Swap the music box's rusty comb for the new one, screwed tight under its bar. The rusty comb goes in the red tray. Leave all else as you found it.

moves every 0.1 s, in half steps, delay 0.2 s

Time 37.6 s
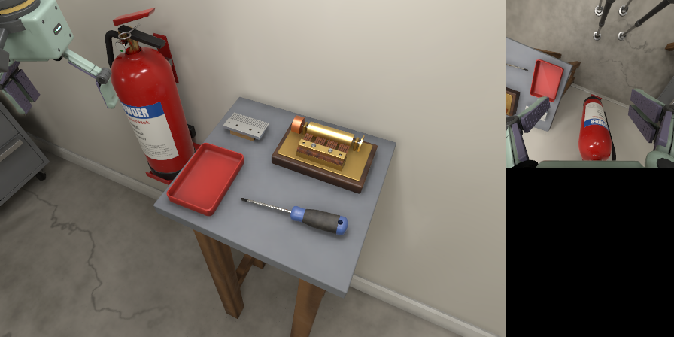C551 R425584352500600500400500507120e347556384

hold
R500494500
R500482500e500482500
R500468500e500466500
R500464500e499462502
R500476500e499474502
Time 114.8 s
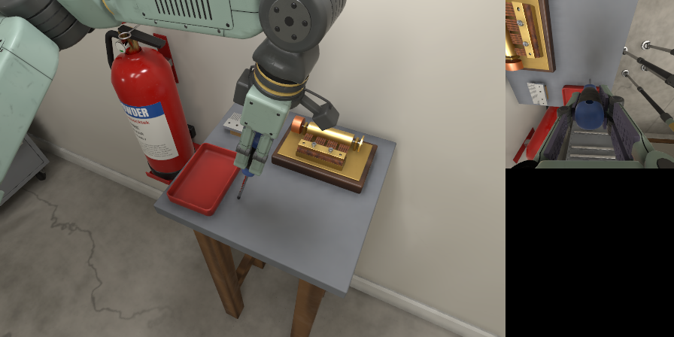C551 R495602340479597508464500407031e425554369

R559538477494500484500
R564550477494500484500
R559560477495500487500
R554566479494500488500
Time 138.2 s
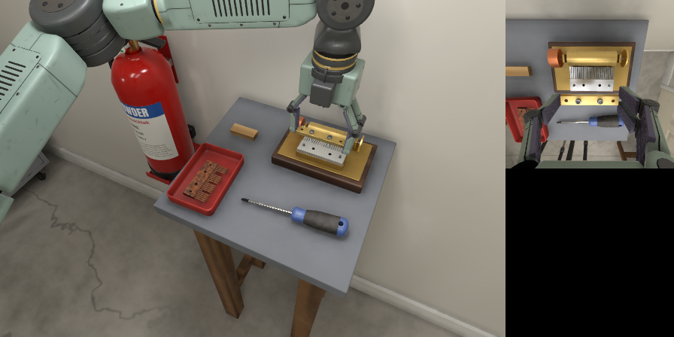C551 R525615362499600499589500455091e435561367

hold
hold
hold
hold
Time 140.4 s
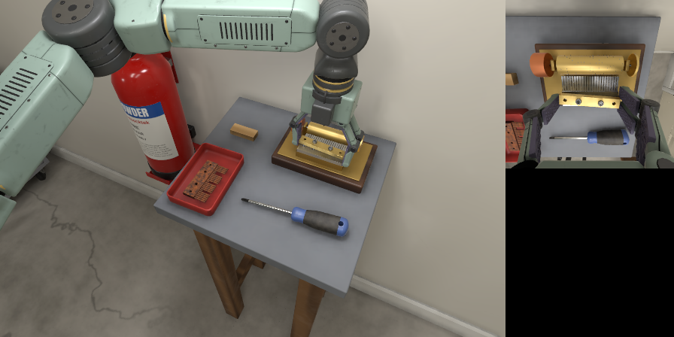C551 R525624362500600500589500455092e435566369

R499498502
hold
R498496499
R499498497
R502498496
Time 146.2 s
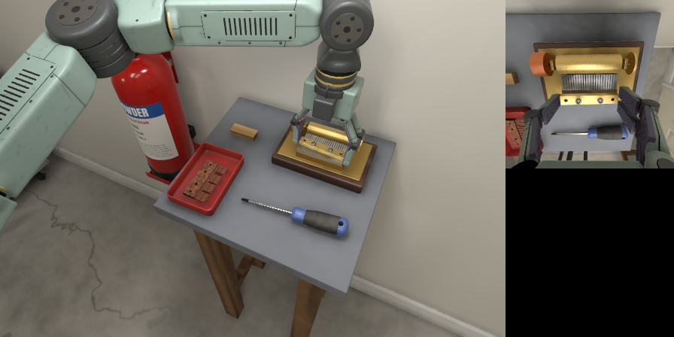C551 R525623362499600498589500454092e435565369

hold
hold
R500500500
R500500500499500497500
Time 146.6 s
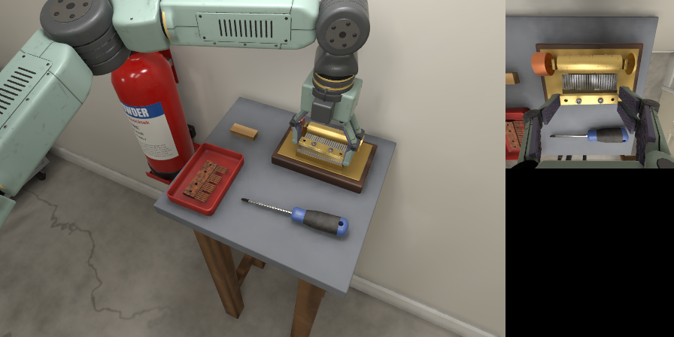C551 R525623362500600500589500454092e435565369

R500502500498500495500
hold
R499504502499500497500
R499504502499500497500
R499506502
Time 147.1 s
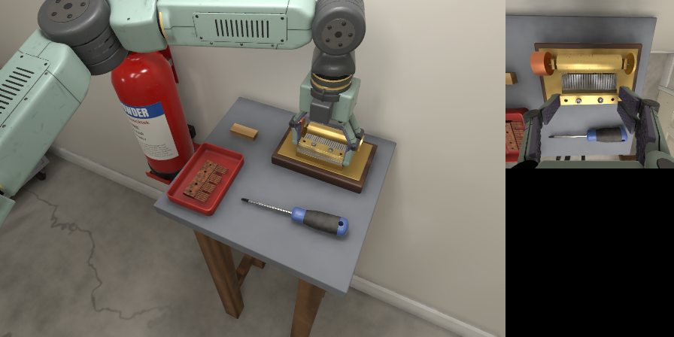C551 R525623362502600499589497455092e433565369

hold
hold
hold
hold
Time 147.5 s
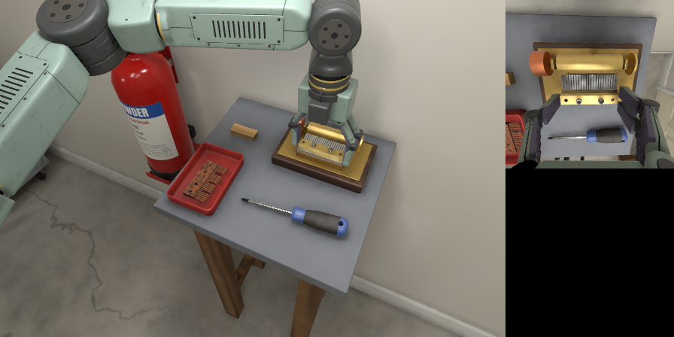C551 R525624362504600498589496455092e432566370

R502502501500502500516
hold
hold
hold
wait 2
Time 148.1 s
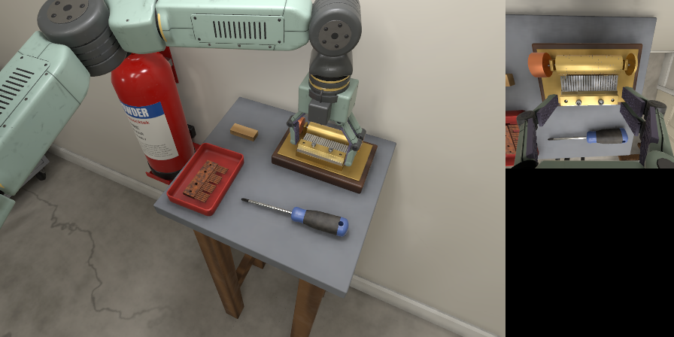C551 R525624362504600498589496454104e433566370

R500490500501500503500
R498474499504502506500
R497464488504516506460
R497464470503538504460
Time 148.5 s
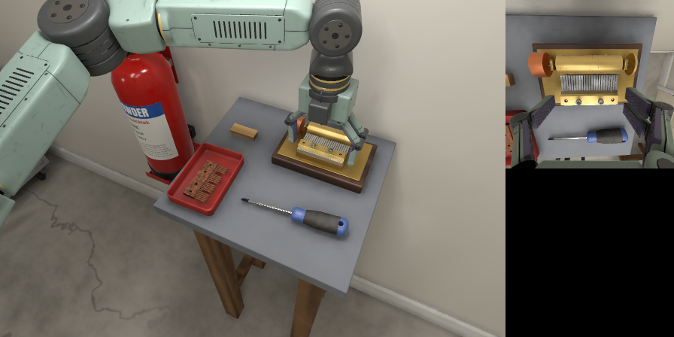C551 R525623362503600498589497454108e433566370

R495472449500562500460
R493486430500586500460e504508500
R493498421500598500460
R493502417500604500467
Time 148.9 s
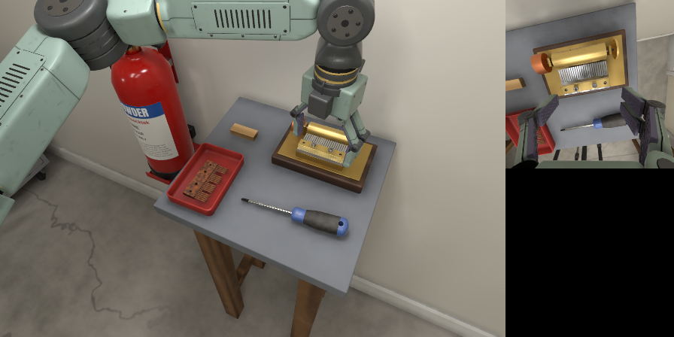C551 R524616356501600500574500433095e435562368

R493502421500602500500
R492502423499600502500
R494502433499586502500
R496500452500560500500
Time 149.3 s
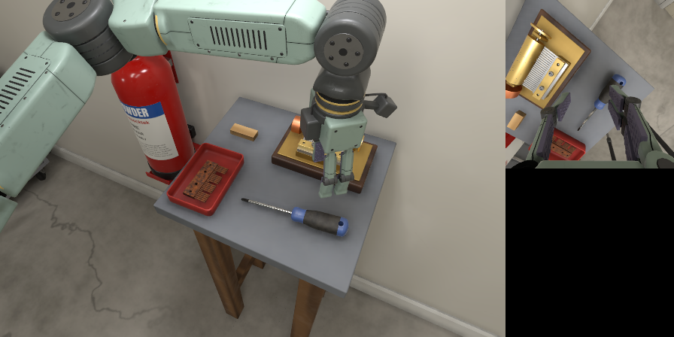C551 R523616339501600500510500401059e437565368

R498500472500536500500
R499500488
hold
hold
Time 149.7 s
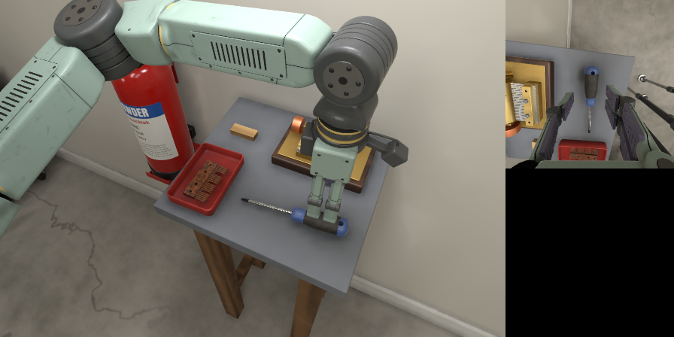C551 R522616328500600501462501407053e440566366

hold
hold
R500522500
R500546500
R500570500
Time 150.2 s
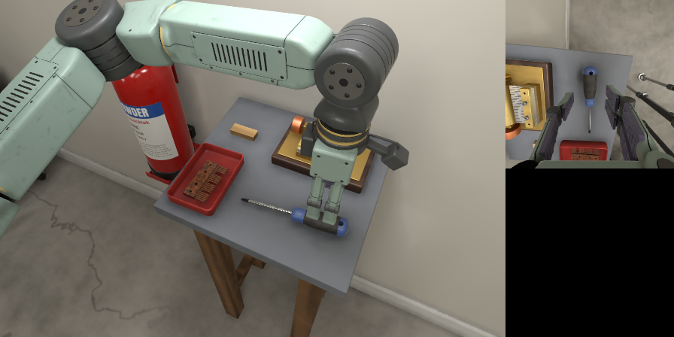C551 R522617328500600500463500407053e440566366

R500578500
R498566499
R500544500
R500522500
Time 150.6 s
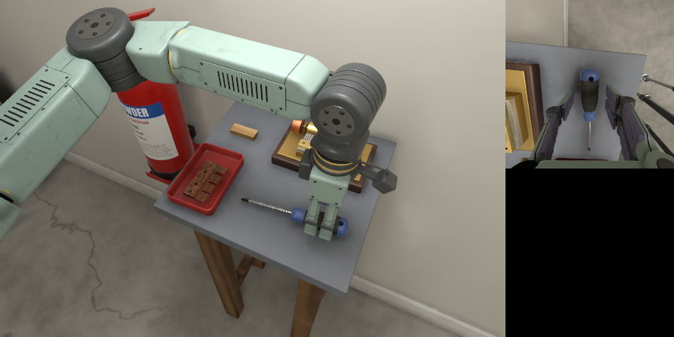C551 R522632328500600500463500407053e441574368

hold
hold
R500500500500500500460
R500500500500500500460
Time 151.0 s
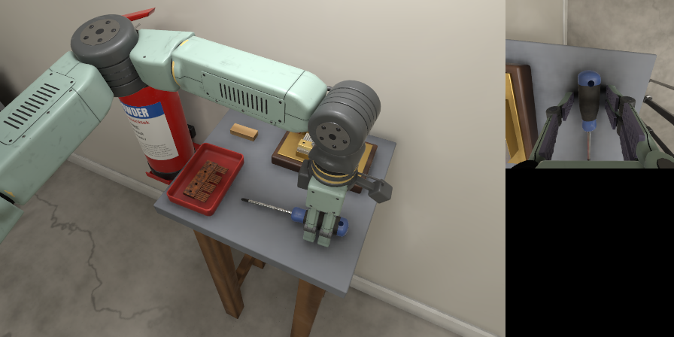C551 R522635328500600500463500407053e441575368

R500500500500500500460
R500500500500500500460
R500500500500500500461
hold
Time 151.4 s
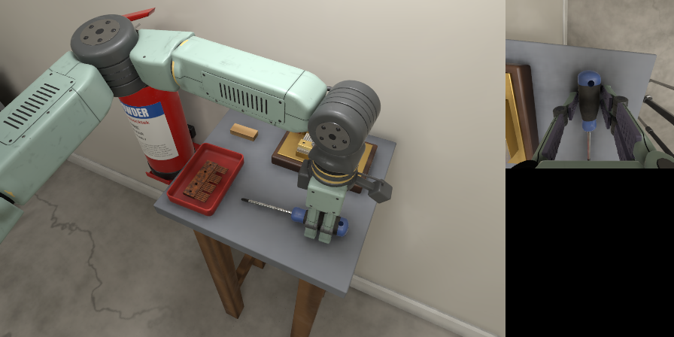C551 R522635328500600500463500407033e440575368

hold
hold
R500480500498500499500
R499458502498500495500
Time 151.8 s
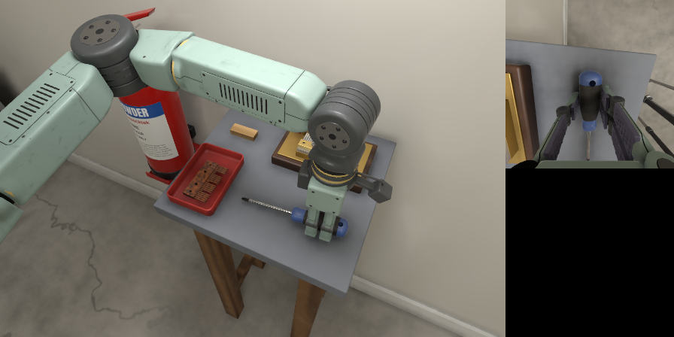C551 R522635328500600500463500407032e441575368

R498424510493496481500e457482517
R492402521486492465500e421492531
R487390536478488443500e372516546
R485398546474484428500e341552546
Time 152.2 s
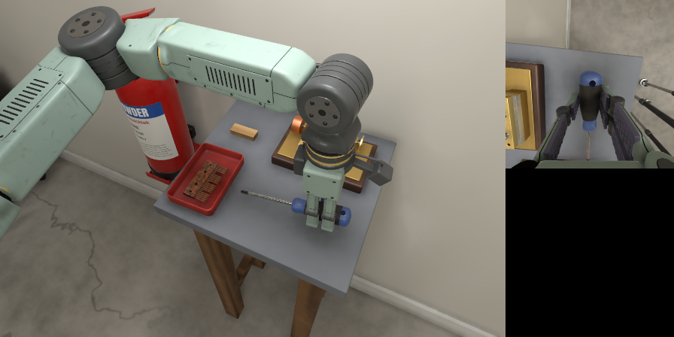C551 R521624329510599497464501407032e437572369

R485414550474482415500e322600535
R484430552473482403500
R485452546476486402500
R487466542478486401505e349672450
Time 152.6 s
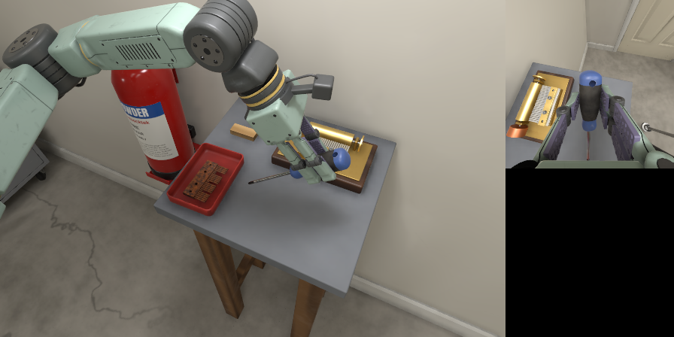C551 R518604339560578485476501403032e406582378

R487478536482488407500e382666426
R484484528488490419500e426668409
R489502519493492441500e461634419
R493518510497496470500e480572449
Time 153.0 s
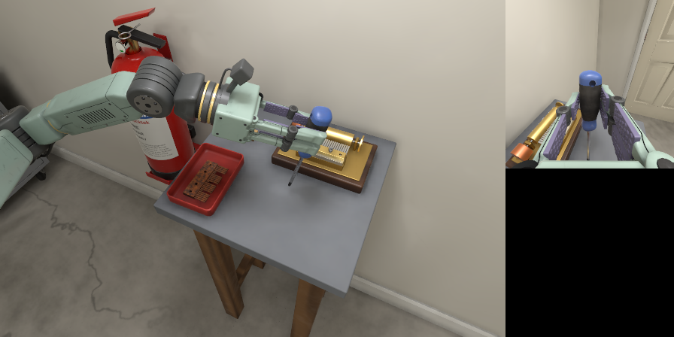C551 R515597347597519485485500401032e376617370

R496526503497498488500e487532472
R497526501498500495500e488516483
R500518500
R500508500
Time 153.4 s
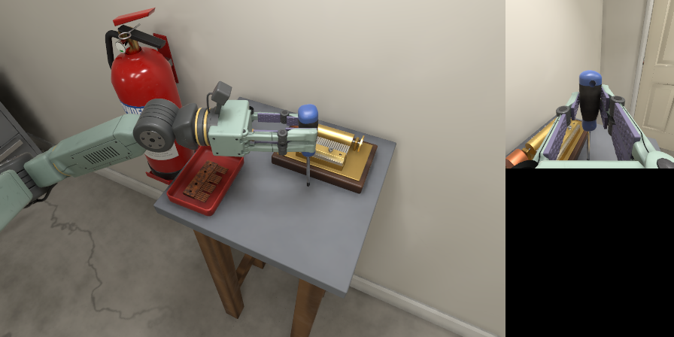C551 R513601349599497488488500401032e370637357

hold
hold
R502506501500500513500
R502506501502500523500
R503506499503502537500
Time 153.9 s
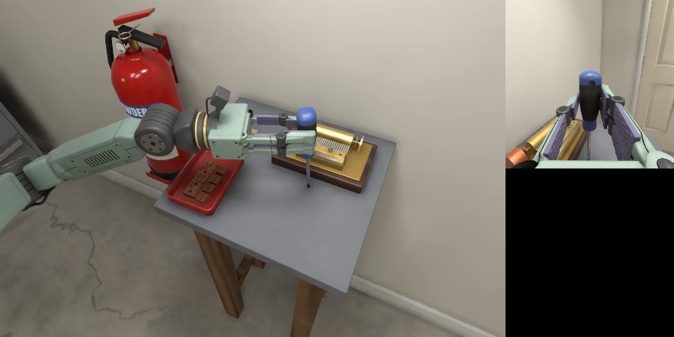C551 R513601350599496488488500401032e369638356

R503504499504502548500
R503504499506500554500
R503504499505500555500
R503504499505500555500
